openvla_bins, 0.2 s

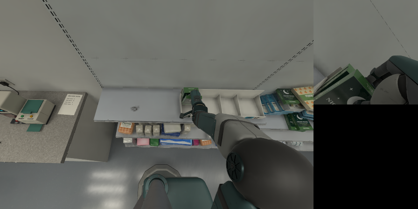R 223 -37 741, 17 5 98, 4 -100 5, 17, tips 16 32 124, 21 62 125, 4 64 125. Base. Head 90 62. Camera 890, 0 -47 -88

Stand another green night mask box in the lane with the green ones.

128 130 146 128 127 128 5 128 128 128 128 128 128 128 128 128 128 128 128 128 128
